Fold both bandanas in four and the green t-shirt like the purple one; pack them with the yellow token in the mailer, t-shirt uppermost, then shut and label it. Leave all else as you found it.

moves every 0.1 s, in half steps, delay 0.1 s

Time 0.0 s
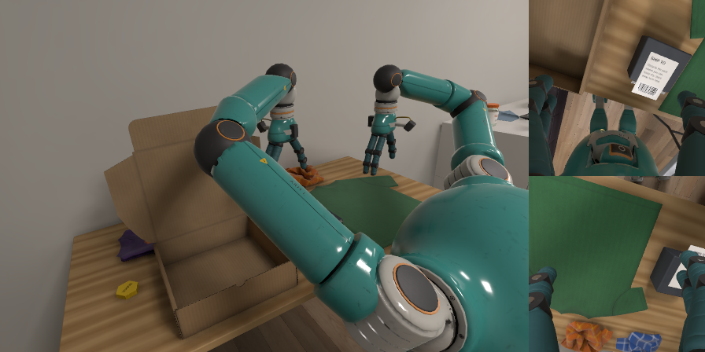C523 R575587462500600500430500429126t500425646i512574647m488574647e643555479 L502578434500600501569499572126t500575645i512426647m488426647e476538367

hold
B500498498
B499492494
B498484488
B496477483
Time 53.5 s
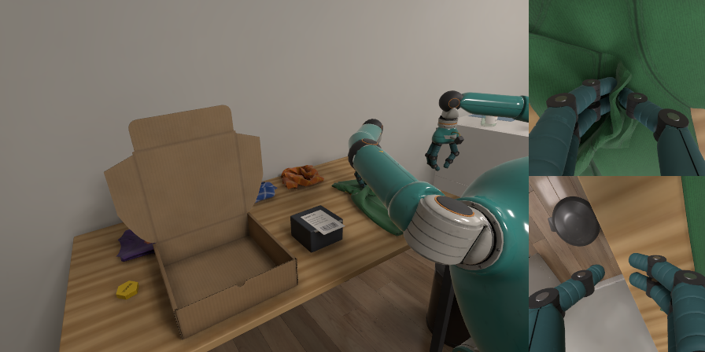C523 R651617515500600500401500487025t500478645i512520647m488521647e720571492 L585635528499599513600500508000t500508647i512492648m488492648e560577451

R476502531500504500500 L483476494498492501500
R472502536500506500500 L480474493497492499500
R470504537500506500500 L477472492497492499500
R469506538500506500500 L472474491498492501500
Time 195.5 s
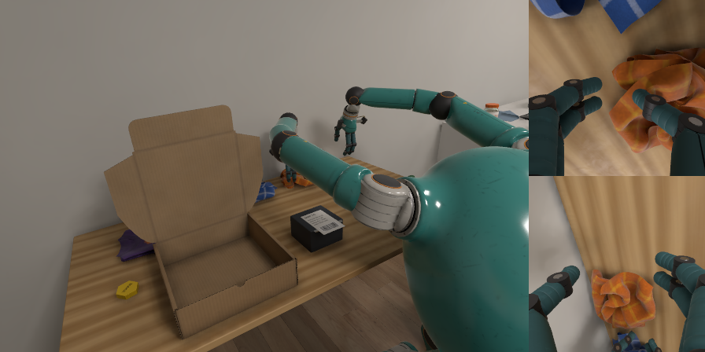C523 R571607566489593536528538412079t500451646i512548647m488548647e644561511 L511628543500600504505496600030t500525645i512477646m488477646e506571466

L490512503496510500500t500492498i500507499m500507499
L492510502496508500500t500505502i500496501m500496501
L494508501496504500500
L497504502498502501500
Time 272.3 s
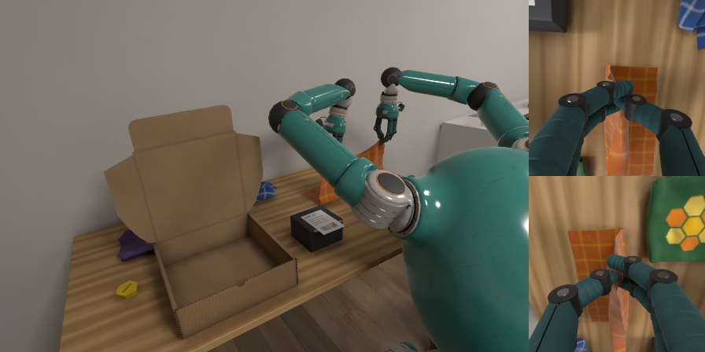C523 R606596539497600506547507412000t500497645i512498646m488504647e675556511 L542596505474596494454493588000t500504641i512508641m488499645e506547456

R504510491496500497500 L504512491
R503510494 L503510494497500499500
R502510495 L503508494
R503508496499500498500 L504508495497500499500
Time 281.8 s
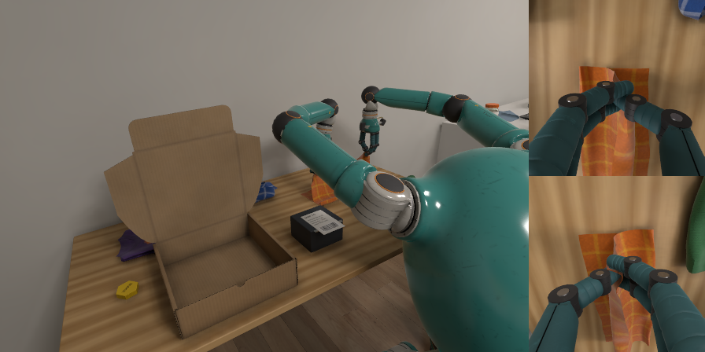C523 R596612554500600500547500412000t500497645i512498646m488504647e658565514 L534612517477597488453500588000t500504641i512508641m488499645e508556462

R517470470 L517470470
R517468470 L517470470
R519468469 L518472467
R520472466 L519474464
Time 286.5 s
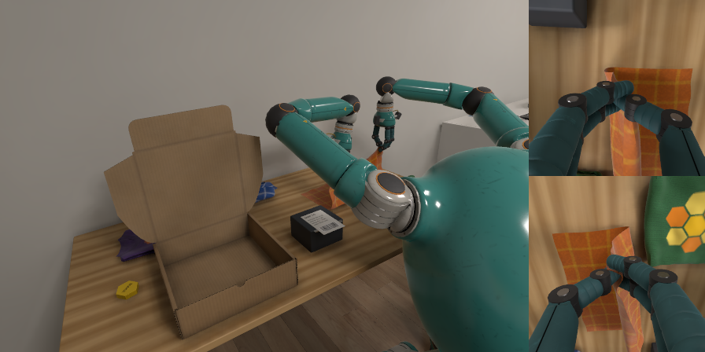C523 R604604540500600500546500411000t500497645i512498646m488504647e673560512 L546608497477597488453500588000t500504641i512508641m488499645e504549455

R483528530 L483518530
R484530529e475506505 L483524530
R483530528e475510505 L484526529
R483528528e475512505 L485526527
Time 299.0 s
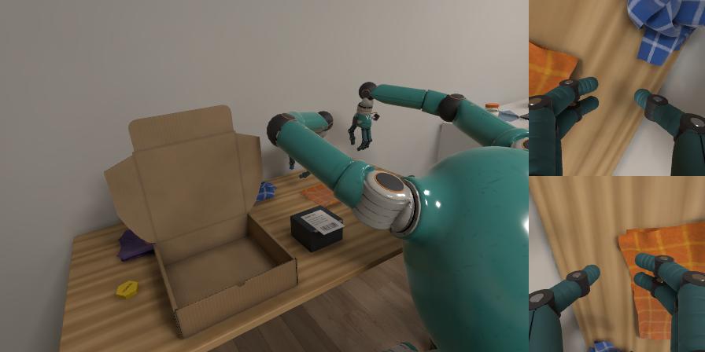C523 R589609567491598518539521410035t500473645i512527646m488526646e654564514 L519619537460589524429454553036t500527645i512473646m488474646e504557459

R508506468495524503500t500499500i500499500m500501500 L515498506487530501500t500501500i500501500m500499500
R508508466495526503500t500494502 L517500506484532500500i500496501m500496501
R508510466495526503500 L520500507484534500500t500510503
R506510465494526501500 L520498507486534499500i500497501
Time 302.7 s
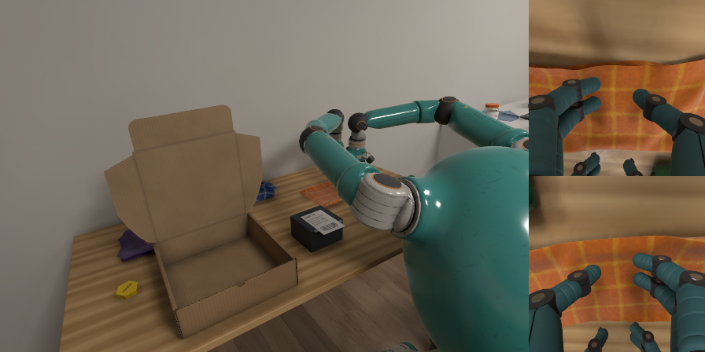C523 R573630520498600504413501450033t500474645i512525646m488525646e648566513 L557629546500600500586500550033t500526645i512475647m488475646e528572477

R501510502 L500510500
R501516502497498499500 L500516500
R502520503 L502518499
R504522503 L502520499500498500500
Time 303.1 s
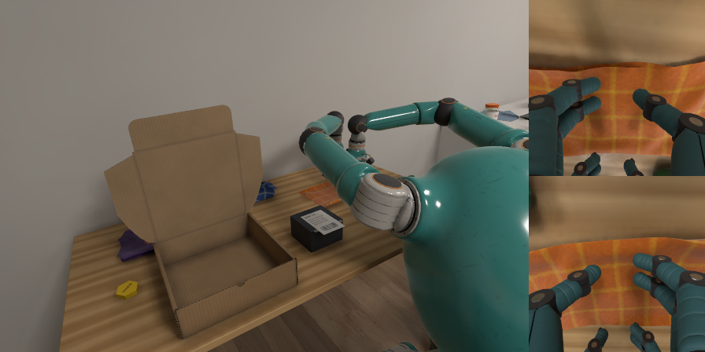C523 R573632520499600503414500449033t500474645i512525646m488525646e648567514 L557632545500600500586500550033t500526645i512475647m488475646e528573477

R504522503498498501500 L500520500
R502518503 L500518500
R501514502e497498499 L500514500
R500508500e497498499
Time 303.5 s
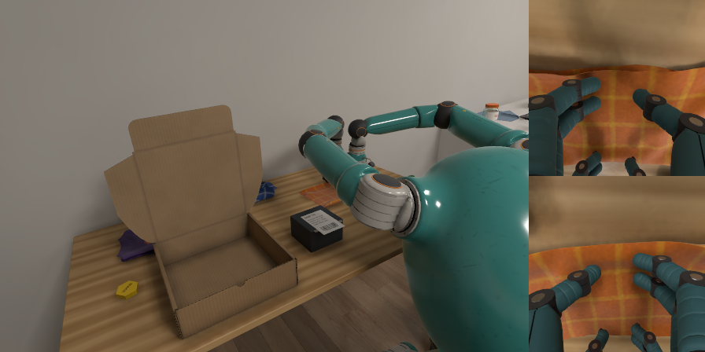C523 R573637521498600502414500448033t500474645i512525646m488525646e648570514 L557636545500600500586500551033t500526645i512475647m488475646e528575477

hold
L500498500
hold
hold
hold
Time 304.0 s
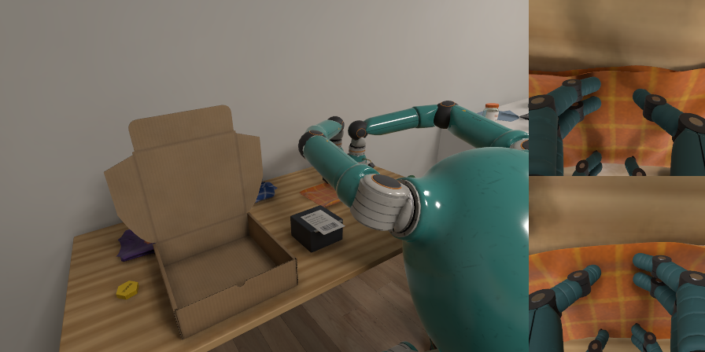C523 R573637521498600502414500448033t500474645i512525646m488525646e648569514 L557636545500600500586500551033t500526645i512475647m488475646e527575477

R500502500 L500504500
R500508500 L500508500
R500512500 L500512500
R500514500 L500514500
R500512500 L502514499
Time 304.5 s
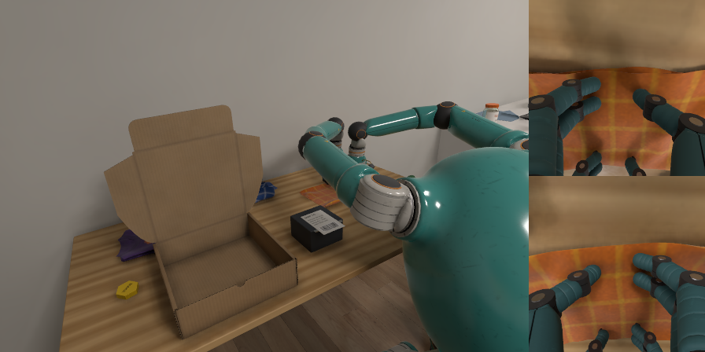C523 R573639521498600502414500449033t500474645i512525646m488525646e648570514 L557638545500600500586500551033t500526645i512475647m488475646e527576477

R500512500 L502514499
R501512502499500498500i500501501
R501510502 L500512500m500499501
Lt500501501
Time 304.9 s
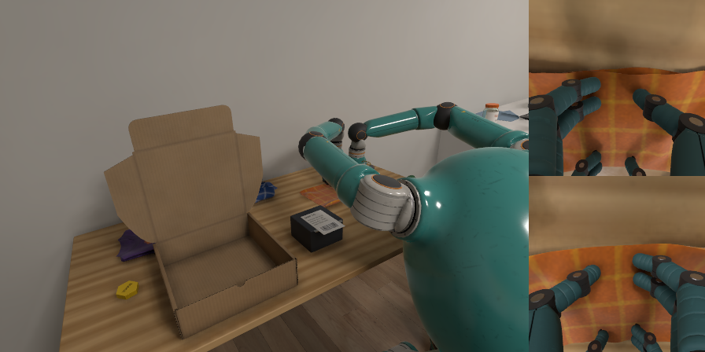C523 R573639521498600503414500449033t500474645i512524646m488525646e648571514 L557638545499600500586500551033t500526645i512475646m488475646e527576478

L500510500
R501508502
Ri500502502
Rt500499501 Li500500501
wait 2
Ri500503501
Rt500505500i500495500m500496500 Lt500495500i500505500m500505500
hold
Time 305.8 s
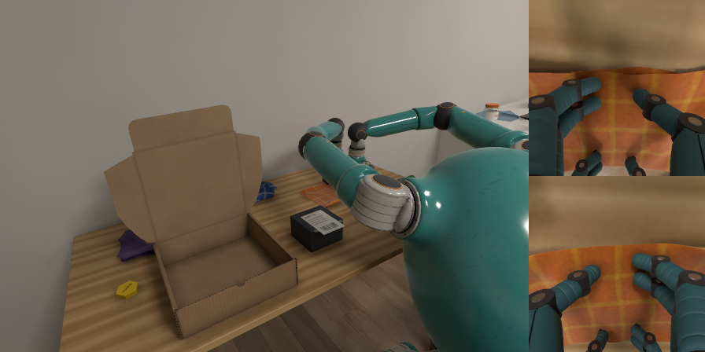C523 R573639521498600502414500449033t500474646i512524647m488525646e648571514 L557638545499600500586500551033t500526646i512475647m488476647e527576478

Rt500506500m500496500 L500510500t500494500i500505500m500505500
R500508500t500506500i500495500m500496500 Lt500494500i500505500m500505500
Rt500505500m500496500 Lt500495500i500504500m500505500
Rt500506500i500495500m500496500 Lt500495500i500504500m500505500
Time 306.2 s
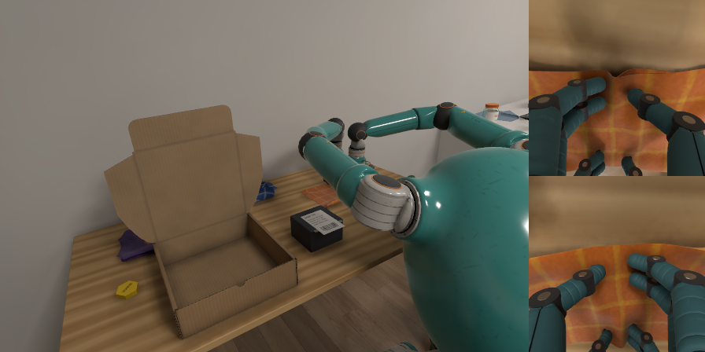C523 R573639521499600502414500449022t500480646i512519646m488520646e648571514 L557638545500600500586500551021t500519646i512481646m488481647e527576477

Rt500506499i500495500m500496500 Lt500495500i500504500m500505500
Ri500495500m500496500 Lt500495500i500504500m500505500
Rt500506500i500495500m500496500 Lt500495500i500504500m500505500
Ri500495500m500496500 Lt500495500i500504500m500505500
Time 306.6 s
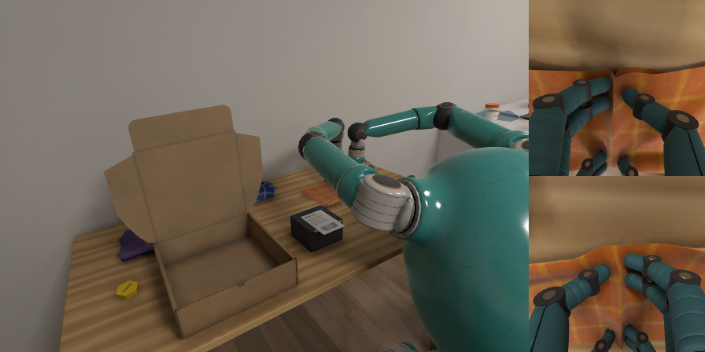C523 R573639520498600502414500449013t500485645i512515646m488515646e648571514 L557638545500600500586500551011t500514646i512485646m488486647e527576477

Rt500505500m500496500 Lt500495500i500504500m500505500
Rt500506500i500495500m500496500 Lt500495500i500504500m500505500
Ri500495500m500496500 Lt500495500i500504500m500505500
Rt500505500i500495500m500496500 Lt500499500i500504500m500505500
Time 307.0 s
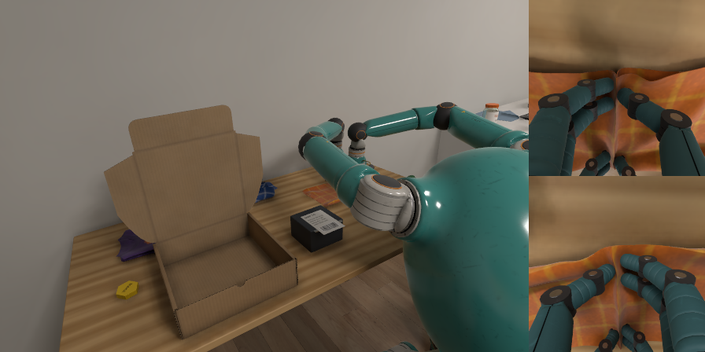C523 R573639521499600503414500449003t500490646i512511647m488511646e648571514 L557638545500600500586500551002t500509646i512489646m488490647e527576477

Rt500501500i500495500m500496500 Li500505500m500503499
Ri500494499m500495500 Lt500500499i500506500m500501499
R501508502m500495500 L500510500
Ri500494500m500495500 Lt500493497i500504498m500505498
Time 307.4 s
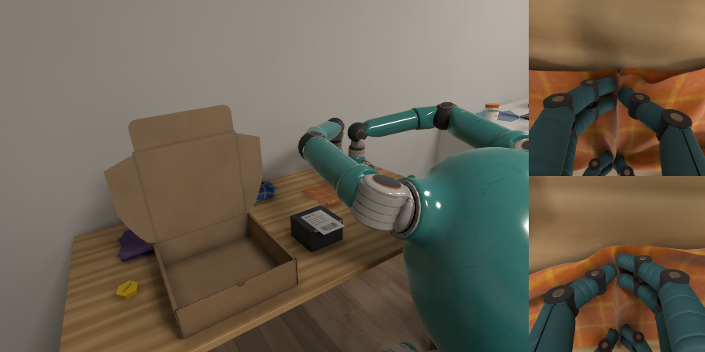C523 R573639520498600503414500449000t500491646i512507647m488507647e648571514 L557638545500600500586500551002t500510646i512492647m488491647e527576477

Rm500494500 Lt500482491i500511494m500513494
Ri500497499 Lt500473485i500518490m500521490
R503510501t500513494i500492495m500491495 Lt500471483i500521489m500523489
Rt500523487i500484491m500483490 L500510500t500472483
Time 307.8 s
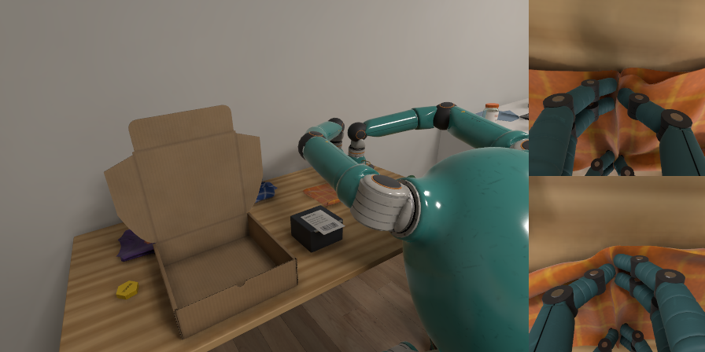C523 R573639521498600502414500448000t500490646i512505647m488504648e648571514 L557638545500600500586500551000t500509645i512492646m488491646e527576477

Rt500530482i500478488m500477486
hold
hold
L498510501
hold
hold
hold
R502510499
hold
hold
R502508499
hold
hold
R502510499
hold
hold
R502508499
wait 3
R502510499
hold
hold
R502506499 L498506501
R502500499 L498500501
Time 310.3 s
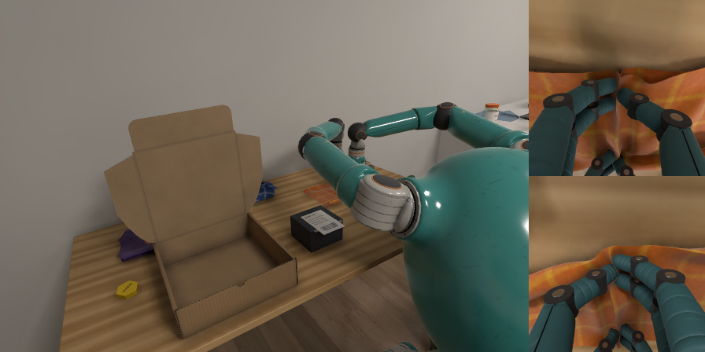C523 R573639521498600503414500448000t500493645i512504646m488504647e648571514 L557638545500600500586500551000t500509645i512492646m488492646e527576477

R502488499 L498488501
R502474499 L498474501500498500500
R501460497 L498460501
R501452497 L498452501
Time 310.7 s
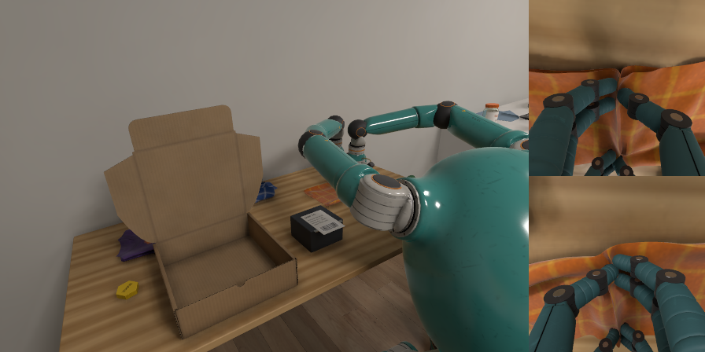C523 R573635521499600502414500448000t500493645i512504646m488504647e648570514 L558634545500600500586500551000t500509645i512492646m488492647e527575477

R502450499 L497448502
R503448498500500500500e505468493 L497446502
R503446496500496500500 L497444499501494502500
R504442495502492499500 L496442497504490503500
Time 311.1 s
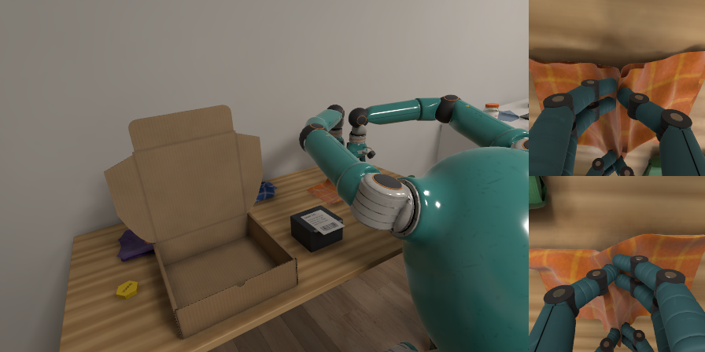C523 R574624521498600503414500448000t500493645i512504646m488504647e649564513 L557624545500600500585500552000t500509645i512492646m488492647e528570477

R504442495503488501500 L494444494504488503500
R506442494503488501500 L493442492504488503500
R508446493502488499500 L492444490503488501500
R508448493502488499500 L492446490505488502500
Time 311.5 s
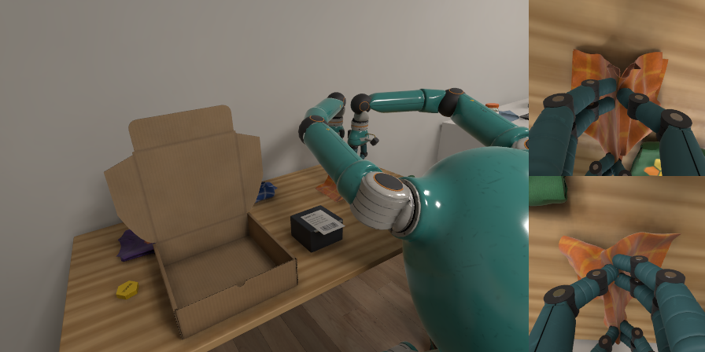C523 R574612520497600505419501441000t500493645i512504646m488504647e650559511 L557611543498600502581500559000t500509645i512492646m488491647e528563475

R506454494503486501500e507476492 L491454489504486503500
R506458494503486501500e509474491 L489458488504484503500
R508462493502484499500 L490462487503482501500
R508466493503482498500 L490466487504482500500
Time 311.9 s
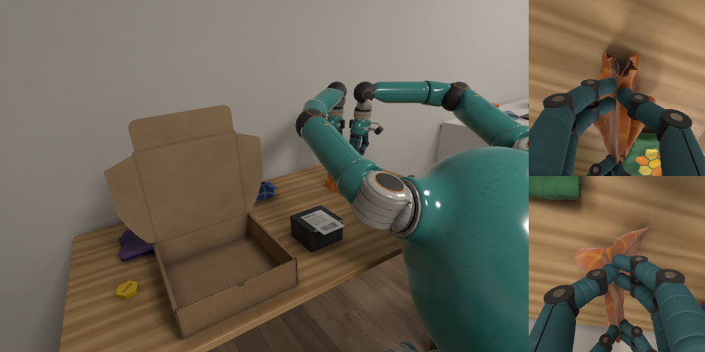C523 R576602519496600506425501434000t500493645i512503646m488504647e651554510 L556602540497600505574499567000t500509645i512492646m488492647e526558472

R507470496504482500500 L489470485505482502500
R506472494504482500500 L490470483504480503500
R508476493503482501500 L490474483503480501500
R508480493502484499500 L490480483503482501500
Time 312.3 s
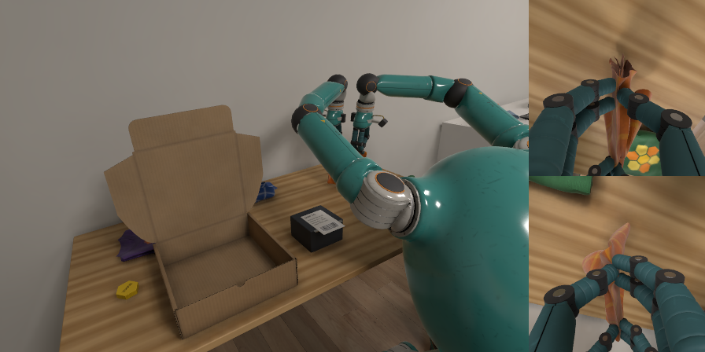C523 R577596518495600509435504424000t500493645i512503646m488504647e652551509 L554596537496600507565497576000t500509645i512492646m488492647e522553469

R506484494502486499500 L491484484503486501500
R504490495502488499500 L491488489503488501500
R503494498502492499500 L493494492503490501500
R503496498502496499500 L495496496
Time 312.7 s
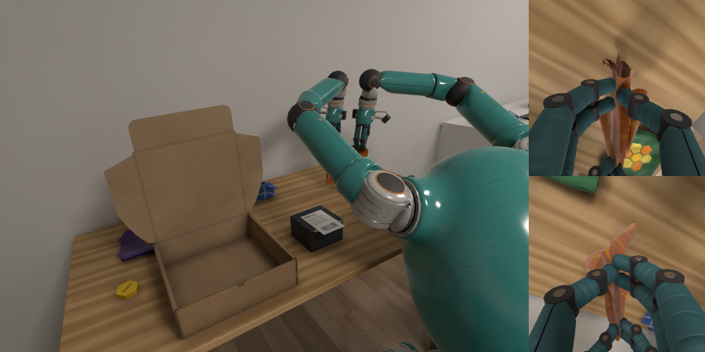C523 R577593517494599509442505418000t500493645i512503646m488504647e654550508 L553592534495600509557496582000t500509645i512492646m488492647e519551467

hold
L496500500500498500500
hold
hold
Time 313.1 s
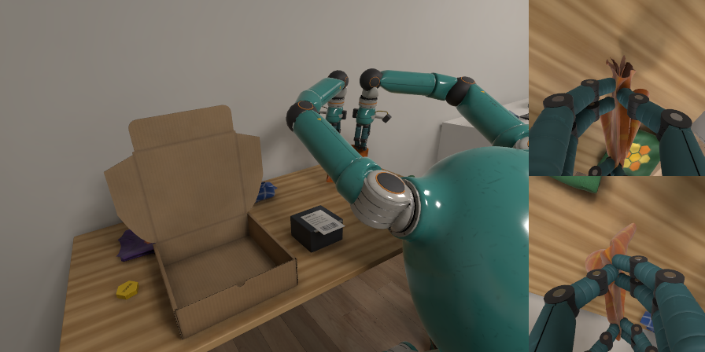C523 R578593517494599510443505418000t500493645i512503646m488504647e654550508 L553592533495599509556495583000t500509645i512492647m488492647e519551466

hold
hold
hold
hold
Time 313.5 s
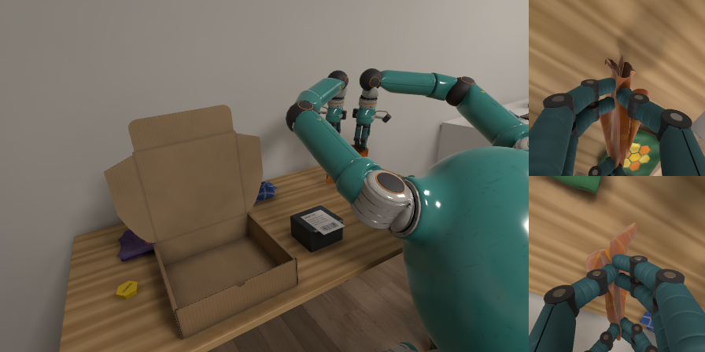C523 R578593517494599510443505418000t500493645i512503646m488504647e654550508 L553592533495599509556495583000t500509645i512492647m488492647e519551466

hold
hold
hold
hold
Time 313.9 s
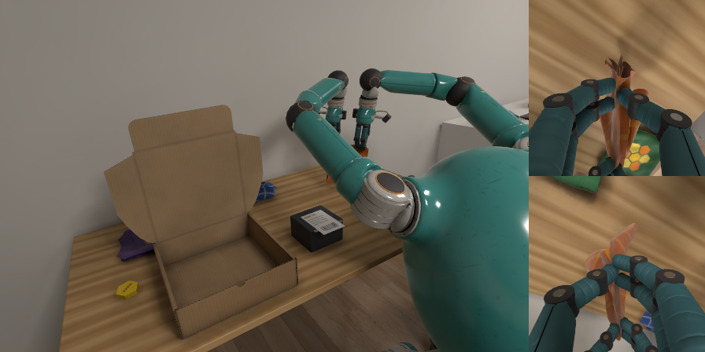C523 R578593517494599510443505418000t500493645i512503646m488504647e654550508 L553592533495599509556495583000t500509645i512492647m488492647e519551466

hold
hold
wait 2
R501500502500498500500
L494500501501498502500
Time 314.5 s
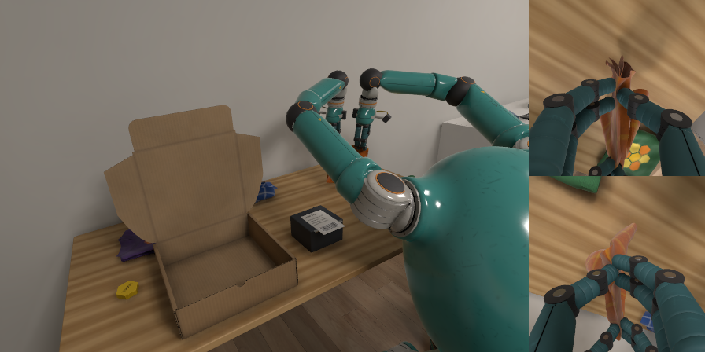C523 R578593517494599510443505418000t500493645i512503646m488504647e654550508 L553592533495599509556495583000t500509645i512492647m488492647e519551466

R501498502502496499500 L494498501503496501500
R501498502503494498500 L493498499503494501500
R499498503504492500500 L492498498504490500500
R498500505504490500500 L489498497504488500500
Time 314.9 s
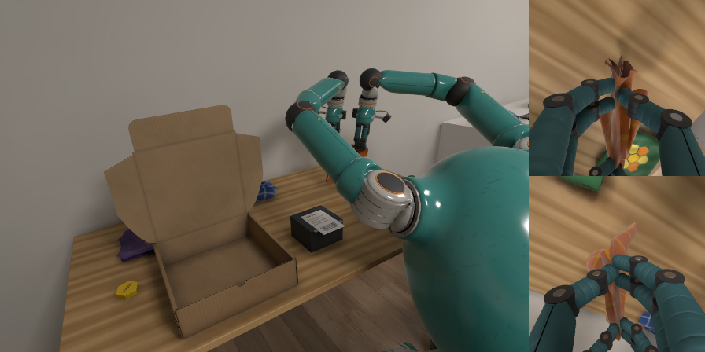C523 R578593518495599511446506416000t500493645i512503646m488504647e654550508 L553592533495599510554495584000t500508645i512492647m488492647e518550465

R499498507504488500500 L488498495504486500500
R498498508504486500500 L488498495504486500500
R498498508506482499500 L487498493506484499500
R496498509506480499500 L486498492507480501500
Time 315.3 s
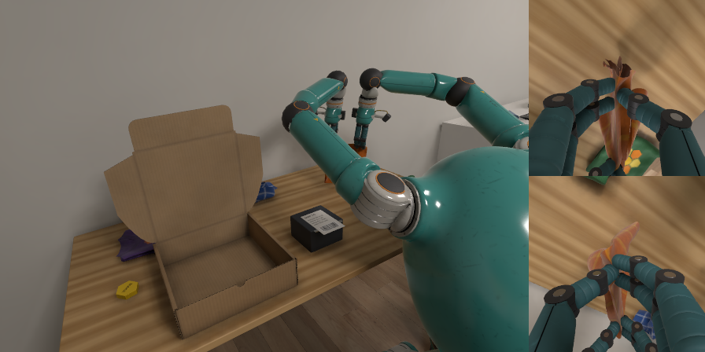C523 R577592519493599514454509412000t500494645i512503646m488504647e654550508 L551592532494599512546492588000t500508645i512492647m488492647e515550464

R496498509506480499500e501494497 L486498492509478500500m500522488
R495500512508478498500 L485496490509476500500e482486480
R495498512511474499500 L486498487509476500500
R495498512511472499500 L488498486509474500500
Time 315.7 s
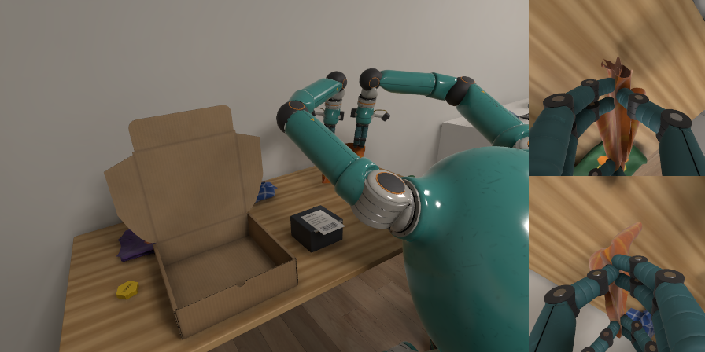C523 R576592521492598517468514406000t500494645i512503646m488504647e653549508 L548591530492598517532486594000t500508645i512492647m488492647e511548460

R494498515509472500500 L488500486509472500500
R493500513509474500500 L489498488511472499500
R495500512511474499500 L490498487511474499500
R494500510510472497500 L489500485511474499500
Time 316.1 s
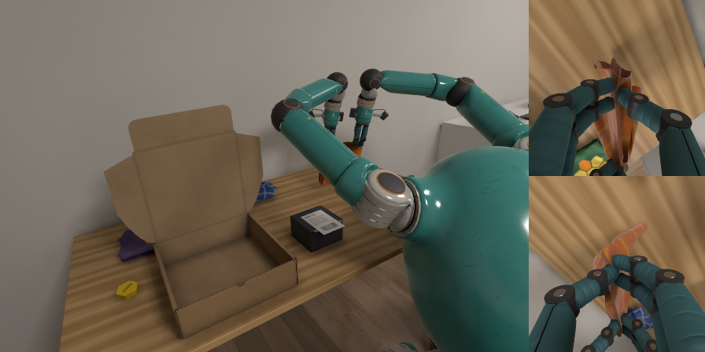C523 R574592524489597522487521403000t500494645i512503646m488504647e654550509 L546591527489597523513479597000t500508645i512492647m488492647e507547456

R494500510511472496500 L491500484510474497500
R492502511511474496500 L491502484511472496500
R490502510511474496500 L492502482511472496500
R490502510510474494500 L493502479510474494500
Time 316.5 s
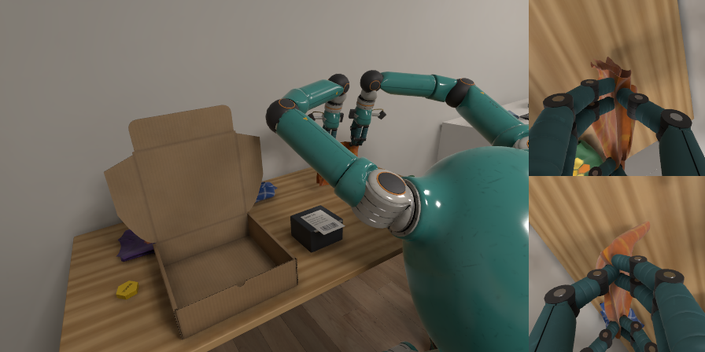C523 R573592526486595527507529404000t500494645i512503646m488504647e654551509 L544591524486595528493471595000t500508645i512492647m488492647e504546453

R489500509510474494500 L494500481510474494500
R490502508511474496500e499496498 L496502480510474494500
R492502507511472496500 L499504478510474494500
R493502504511474496500 L503504476510474497500
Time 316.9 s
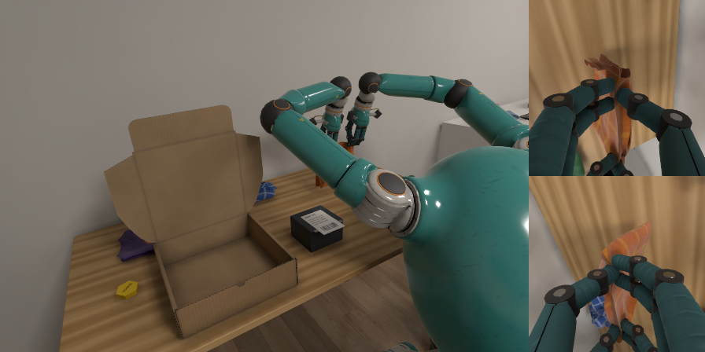C523 R570592528484593532527535410000t500494645i512503646m488504647e653551509 L543591520484593533473464589000t500508645i512492647m488492647e500545448

R496504500510480497500 L504504475508478498500e496488484
R502508495507484496500 L507506476507484496500
R507514484 L509512472
R513518474502498499500 L513518465
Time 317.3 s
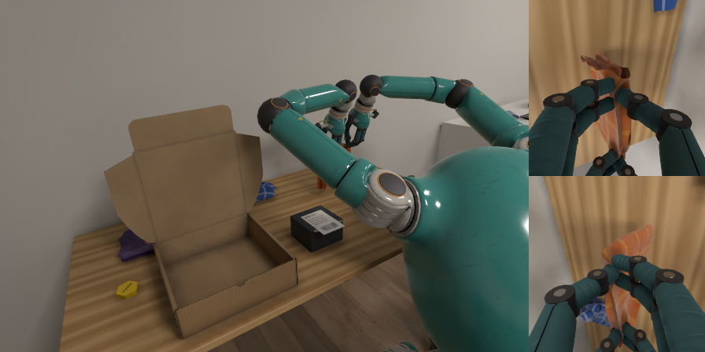C523 R569593528481592535542540419000t500494645i512503646m488504647e654552509 L544592515481591536458459581000t500508645i512492647m488492647e499543445

R519524464 L515524462
R525528459 L517528461498500501500
R527530458 L519528460497500499500
R525528459496502497500e514500501 L519526460496500497500
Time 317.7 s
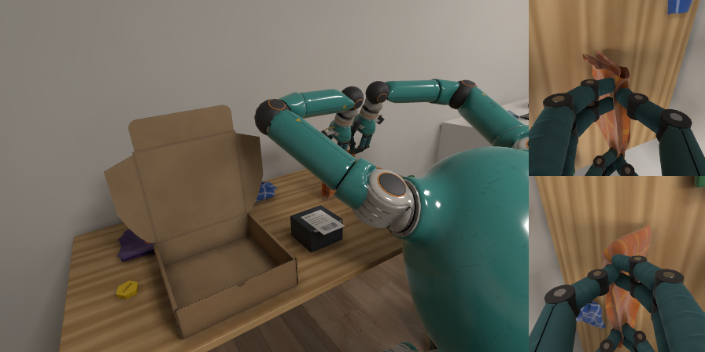C523 R572598521481591536544541420000t500494645i512503646m488504647e657553510 L547597508481591537457459580000t500508645i512492647m488492647e497544444

R523524462493502495500e512498500 L519526460492500498500
R523522462490500494500e509498500 L517524461489500497500
R525522463490500494500e507502501 L519522460488500495500
R523522464490502494500 L519522460488500495500
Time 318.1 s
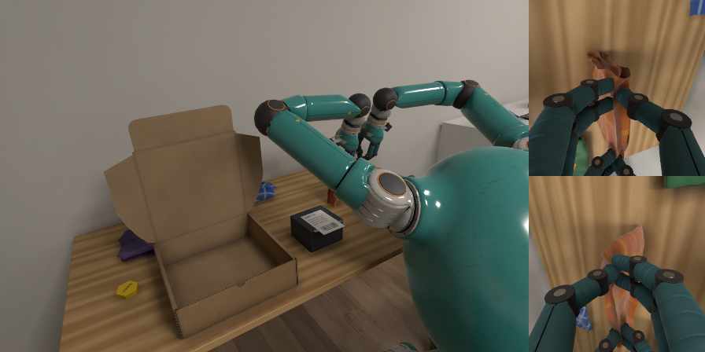C523 R577603512483593532545537418000t500494645i512503646m488504647e659553510 L552602499483593533456463582000t500508645i512492647m488492647e497544444

R523522464487502493500 L519522460488500495500
R523524464487502493500 L518524462487500493500
R524524466489502492500 L518524462487500493500e500500500
R523526464489502492500 L517526461487502493500
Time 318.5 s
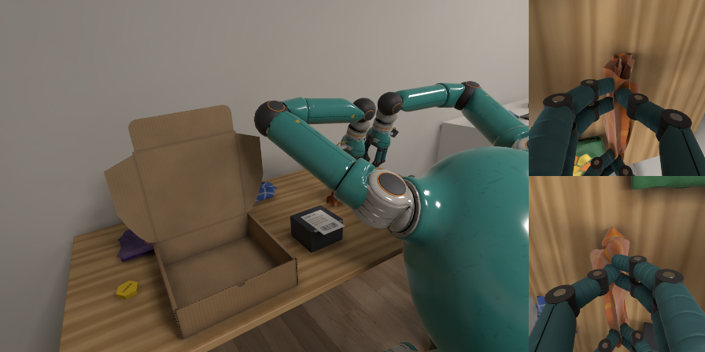C523 R581608504486596525546529416000t500494645i512502646m488504647e661554511 L556607491486596526454471584000t500508645i512491647m488492647e497545444

R522526465486502492500 L517526461487502493500
R523528467486502492500 L518528462485500494500
R524528469487502493500 L516526463485500494500
R523530467487500493500 L516528463485502494500
